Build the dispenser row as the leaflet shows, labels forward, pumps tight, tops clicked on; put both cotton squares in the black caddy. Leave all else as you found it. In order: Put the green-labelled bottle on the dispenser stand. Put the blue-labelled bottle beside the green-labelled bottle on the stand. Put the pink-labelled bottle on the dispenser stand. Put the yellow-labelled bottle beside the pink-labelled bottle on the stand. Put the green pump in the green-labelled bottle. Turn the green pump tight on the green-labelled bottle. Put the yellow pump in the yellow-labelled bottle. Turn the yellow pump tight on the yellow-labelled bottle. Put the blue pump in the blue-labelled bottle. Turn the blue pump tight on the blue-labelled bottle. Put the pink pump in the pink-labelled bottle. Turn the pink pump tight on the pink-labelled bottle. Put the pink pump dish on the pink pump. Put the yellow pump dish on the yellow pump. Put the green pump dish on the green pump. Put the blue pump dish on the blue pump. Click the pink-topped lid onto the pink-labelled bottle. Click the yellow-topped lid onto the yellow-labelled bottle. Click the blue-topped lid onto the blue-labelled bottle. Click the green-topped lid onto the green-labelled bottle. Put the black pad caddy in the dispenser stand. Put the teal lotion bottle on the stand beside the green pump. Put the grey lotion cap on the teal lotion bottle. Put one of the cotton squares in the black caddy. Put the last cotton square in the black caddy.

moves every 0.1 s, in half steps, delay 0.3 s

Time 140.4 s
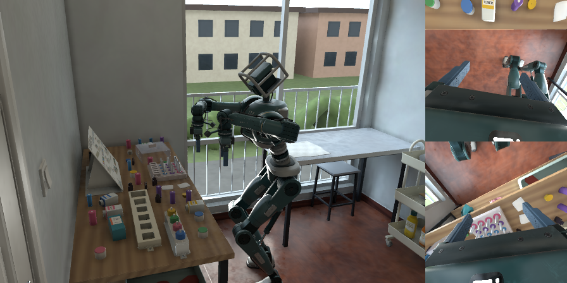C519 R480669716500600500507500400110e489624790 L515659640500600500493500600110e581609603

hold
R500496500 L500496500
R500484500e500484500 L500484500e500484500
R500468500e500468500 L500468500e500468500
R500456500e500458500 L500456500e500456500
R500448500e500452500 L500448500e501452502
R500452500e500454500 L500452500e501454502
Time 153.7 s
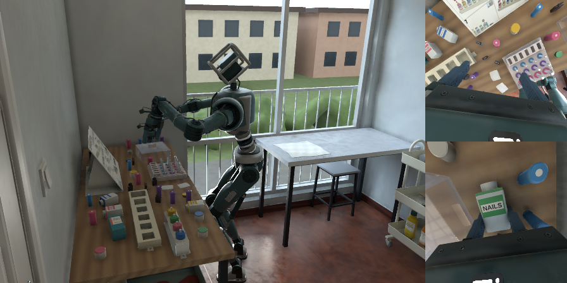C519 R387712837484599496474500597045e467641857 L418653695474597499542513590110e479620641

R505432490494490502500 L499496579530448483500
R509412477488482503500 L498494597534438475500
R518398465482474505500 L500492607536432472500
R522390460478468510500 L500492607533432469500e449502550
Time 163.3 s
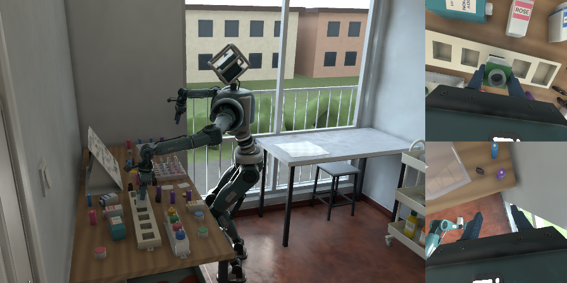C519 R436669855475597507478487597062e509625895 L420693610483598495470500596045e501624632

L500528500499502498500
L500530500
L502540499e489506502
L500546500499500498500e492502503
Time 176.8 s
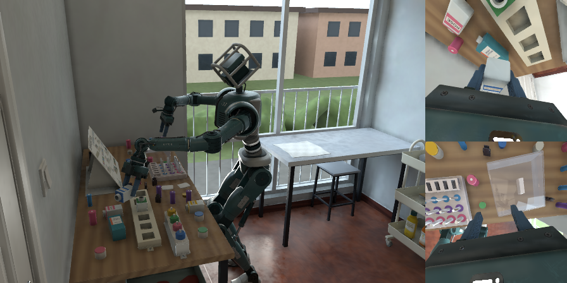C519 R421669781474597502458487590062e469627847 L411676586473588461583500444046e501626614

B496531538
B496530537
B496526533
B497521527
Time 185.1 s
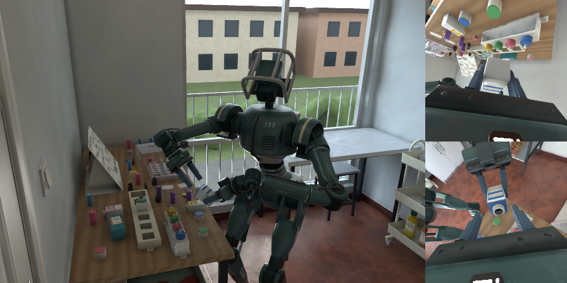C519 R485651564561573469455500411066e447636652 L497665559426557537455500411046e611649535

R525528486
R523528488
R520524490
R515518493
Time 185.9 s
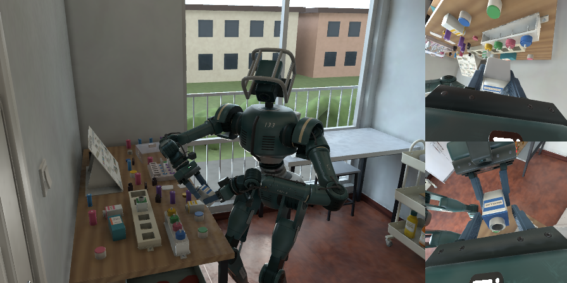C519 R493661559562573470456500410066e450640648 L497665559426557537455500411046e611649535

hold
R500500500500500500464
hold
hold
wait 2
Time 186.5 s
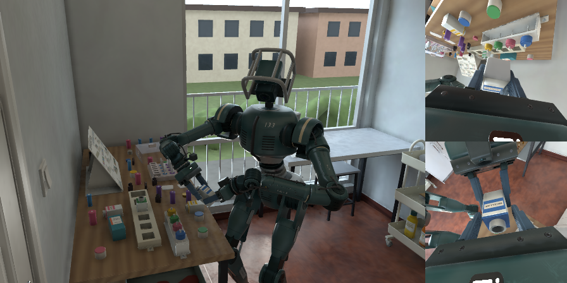C519 R494662559562573470456500410061e450641648 L497665559426557537455500411046e611649535

hold
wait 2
L499500498500500500517
hold
hold
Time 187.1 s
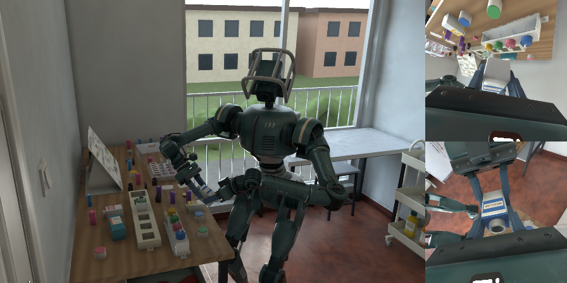C519 R494662559562573470456500410045e450641648 L497665559426557537455500411046e611649535

hold
hold
hold
L508494497
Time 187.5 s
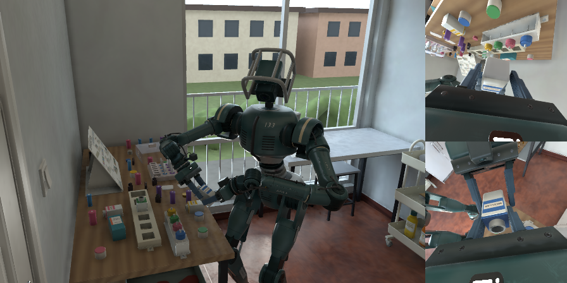C519 R494662559562573470456500410045e450641648 L497665558426557537455500411063e611649535

L519486492
L531478485
R498500501 L539470482
R491500504499500506500 L542468477
R479500511498496511500 L544468476496502500500
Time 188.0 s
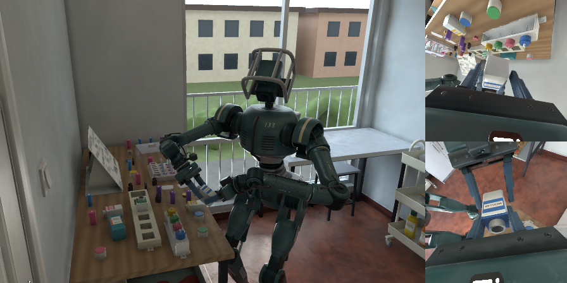C519 R494662559562573470456500410045e450641648 L499663557426557537455500411063e613649535

R450502525495490522500 L551478472480510499500
R419506541497486535500 L556490466463522498500e538466497
R397506550498480544500 L559506462446534497500
R386506555498476549500 L561514458434542497500
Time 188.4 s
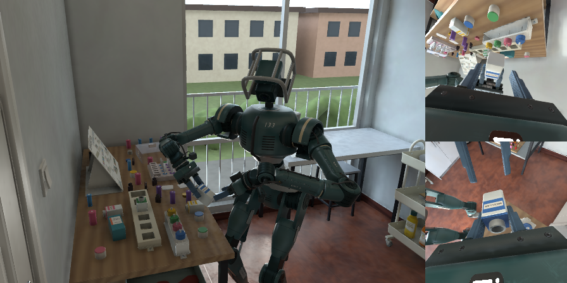C519 R492662560559575470457498410045e449640649 L507658553426557536455498411063e621645535

R383506559499476550500 L561516458435546495500
R383506559501476549500 L558516457438548493500
R393514552504474547500 L555518460441550490500
R403530546506474546500 L558518460442552488500
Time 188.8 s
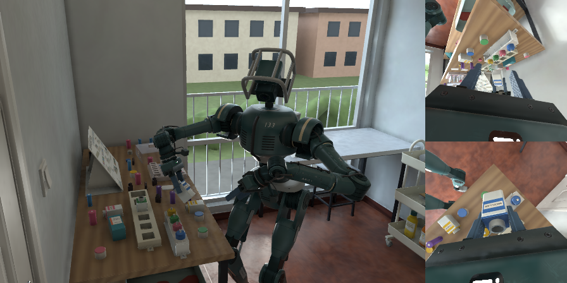C519 R467663572534591475476483404045e445633657 L522658543436573526433464435063e629638534

R411556543507474548500 L563516457443556485500
R417576542509474547500 L563514454443560482500
R422588538513474546500 L563516454444564477500
R429588534514476543500 L563516454449564473500
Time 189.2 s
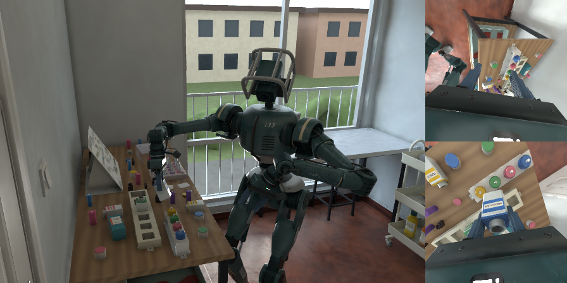C519 R445668583504598481502481402045e442629666 L535662535450586512414452485063e634634535

R445572526511480536500 L562514455455564472500
R463550517509486525500 L561514458460562471500
R482526509505492511500 L558514460463560469500
R495512503500498504500 L554510462467554471500
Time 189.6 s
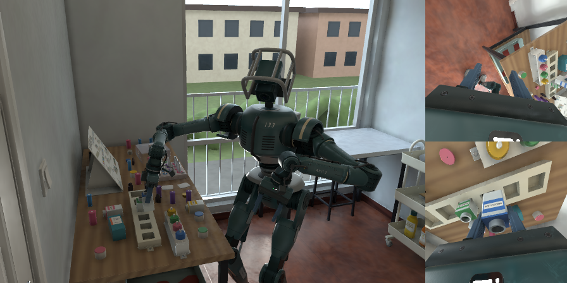C519 R428686591475596489525495403045e442632672 L549665524468595495414473543063e639631536

R500504500 L541506471476542475500
R502502499 L527504480485530481500
L512504490492516491500
L505502497e506492501
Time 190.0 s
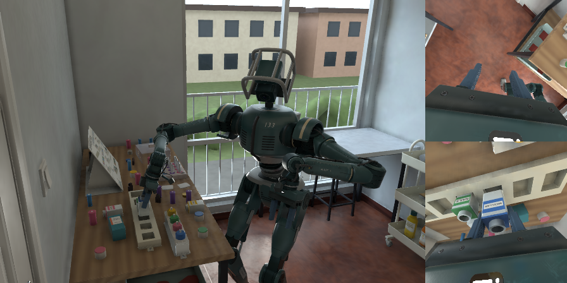C519 R425692593467594490529500404045e442634673 L561668516483597481438505579063e643629538

R500500500
hold
hold
hold
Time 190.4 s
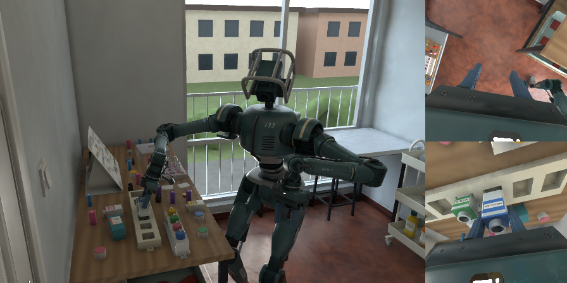C519 R425692593467594490529500404045e442634673 L563668514487597477447513584063e644627538

R500502500502500499500
R499506498
R499512498501498497500
R497518499
R497520499
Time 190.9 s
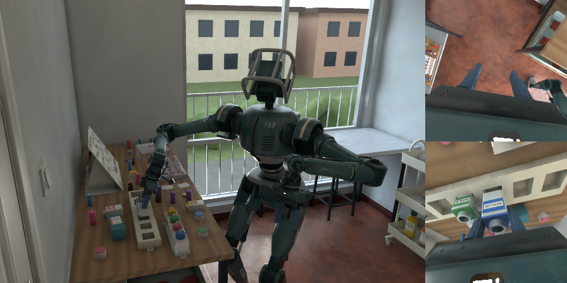C519 R425692593467594490529500404045e442634673 L563668514487596477447513584063e644627538

R500524500
R500528500
R500532500
R500526500
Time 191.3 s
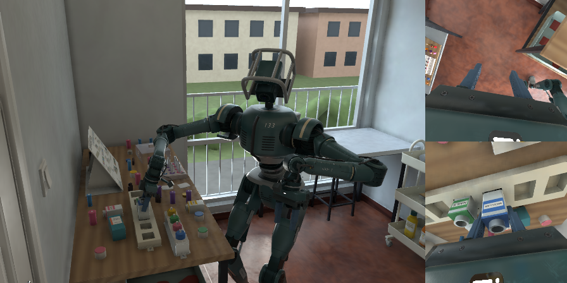C519 R424696592469594490530500405045e442636672 L563668514487596477447513584063e644627538

R502516499
R500508500
hold
hold
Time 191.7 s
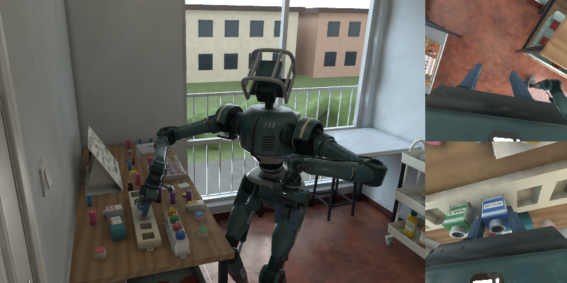C519 R424702592469594490530500405045e443638672 L563668514487597477447513584063e644627538

R500502500500500500510
R500502500500500500509
hold
hold
hold
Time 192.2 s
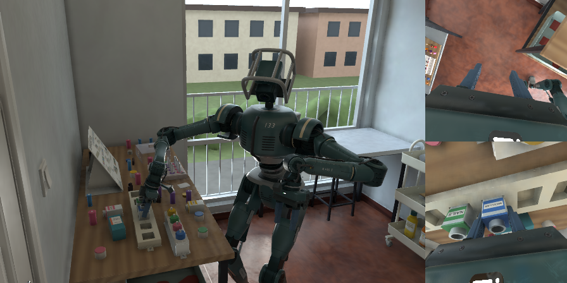C519 R424702592469594490530500405046e443638672 L563668514487596477447513584063e644627538

hold
R500492500
R500480500
R500462500
R500448500500502500500
R500442500497512499500e494472499
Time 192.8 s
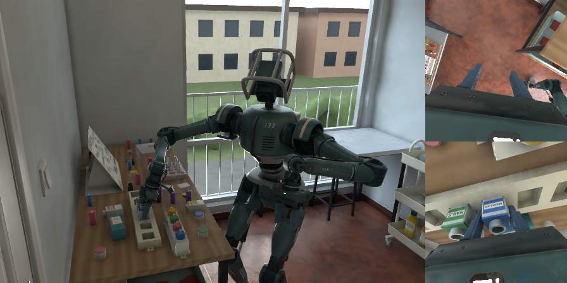C519 R424703592469594490530500405054e443638672 L563668514487596477447513584063e644627538

R498446501492526495514
R492452505485550491500
R483464511478572488500
R472478516475582487500
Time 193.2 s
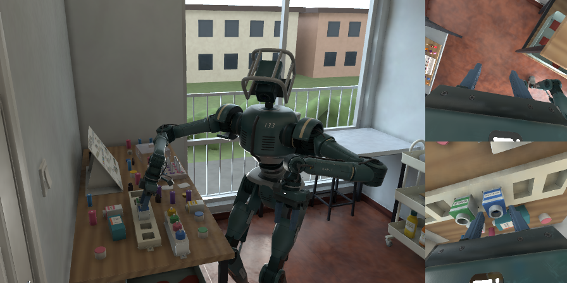C519 R424692592468594491527499404054e442634672 L563668514487596477447513584063e644627538

R463492519475584487500
R456498524474590486500
R453500526474594486500
R454502528477592486500
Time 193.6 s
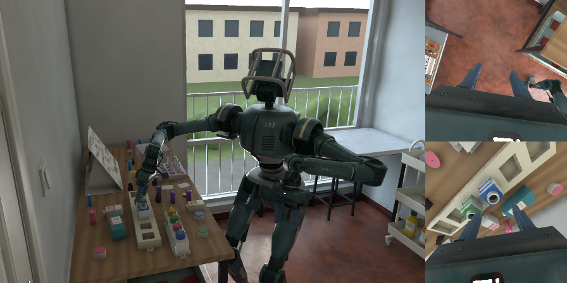C519 R421684594471595491479484404068e442632674 L563668514487596477447513584063e644627538

R455500527478588488500
R453502526478590488500
R454506525477592486500
R459512522480590487500
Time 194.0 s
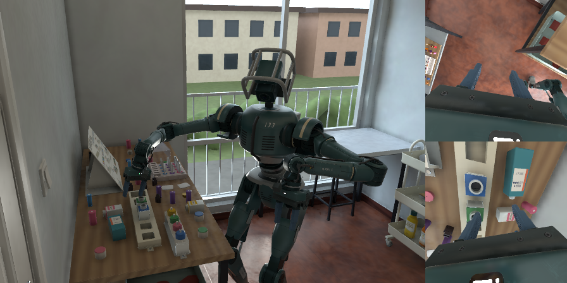C519 R411684600475597492422475443068e442634677 L563668514487596477447513584063e644627538

R464522521482590488500
R469532518482592488500
R470538517482594488500
R472538516483588489500
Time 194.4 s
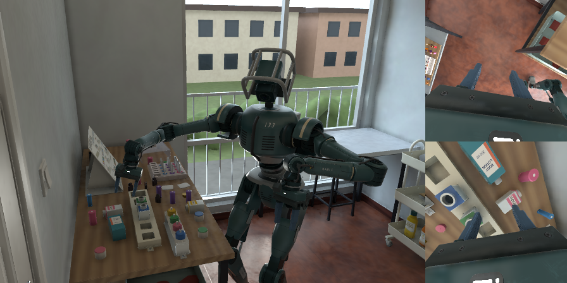C519 R402685605479597492403480510068e442635679 L563668514487596477447513584063e644627538

R475532514486578490500
R482526512490558492500
R487518509495538496500
R492510505497518499500
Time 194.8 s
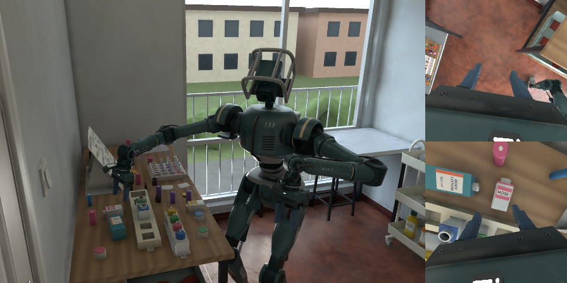C519 R395693609483598492430494571068e443639678 L563668514487596477447513584063e644627538

R496504500
hold
hold
hold
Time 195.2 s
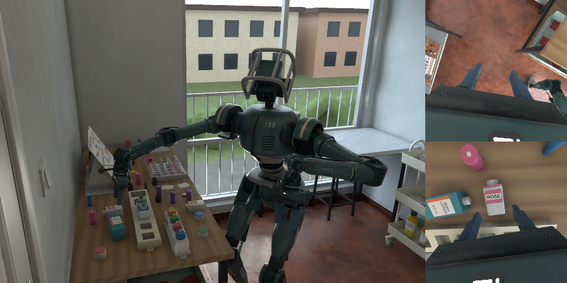C519 R392697611484598493456500590068e444641677 L563668514487596477447513584063e644627538

R502506499500502500500
R501514497500506500500
R500526496500510500500
R497536495500512500500
R496540498
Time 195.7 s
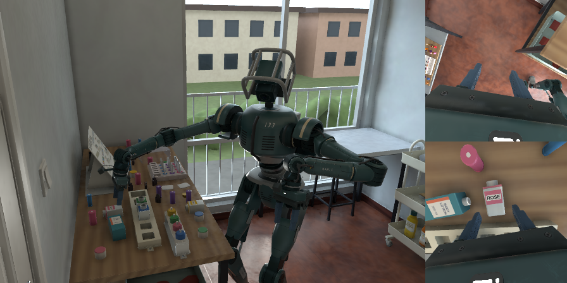C519 R392698611484598492457500590068e444641676 L563668514487596477447513584063e644627538

R496538498
R495534496500500500500
R493532497
R496524498
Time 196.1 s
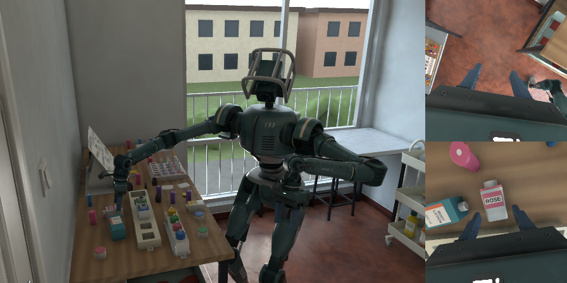C519 R391705610484598494463500593068e445643674 L563668514487596477447513584063e644627538

R498514501
hold
R500502500
hold
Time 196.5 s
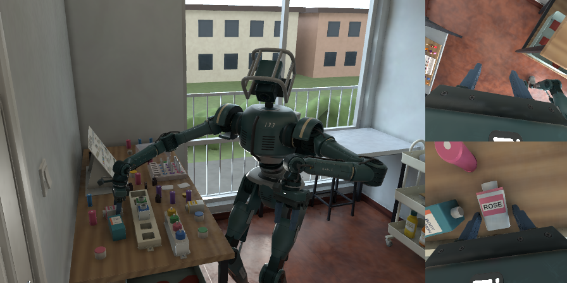C519 R390711609484599494463500593068e446646671 L563668514487596477447513584063e644627538

hold
R500500500500500500462
hold
hold
hold
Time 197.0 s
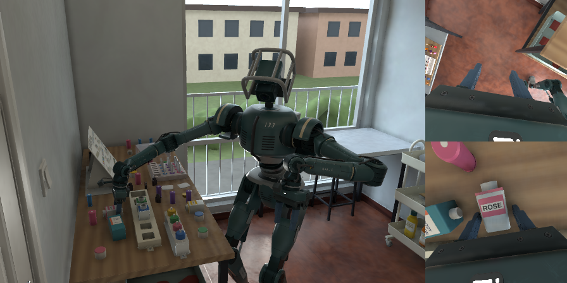C519 R390712610484598494463500593068e446646671 L563668514487596477447513584063e644627538

hold
hold
hold
hold
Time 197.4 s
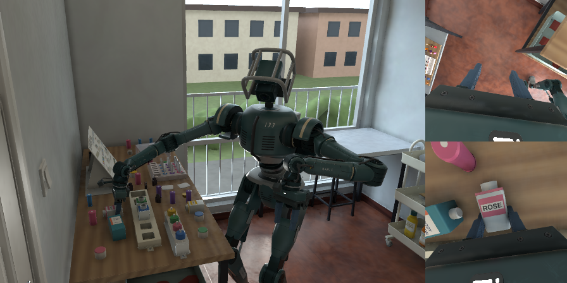C519 R390712610484598494463500593046e446646671 L563668514487596477447513584063e644627538

R500490500
R500478500
R500458500
R500438500
R498418501
R500406500
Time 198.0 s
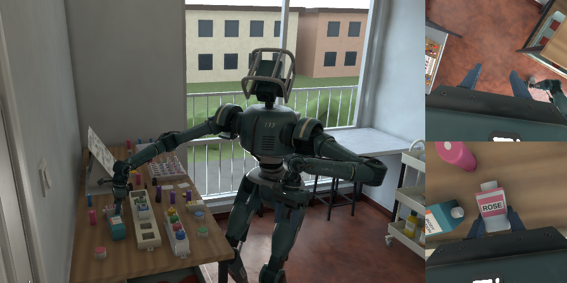C519 R390710610484598494463500593045e445645671 L563668514487596477447513584063e644627538

R500398500
R500398500
R500422500
R500452500
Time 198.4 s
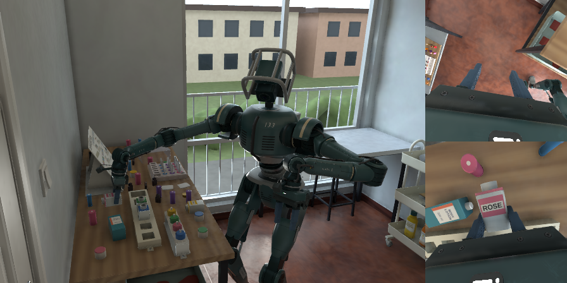C519 R390693610484598493463500593045e443639674 L563668514487596477447513584063e644627538

R499480498
R499494498
hold
hold
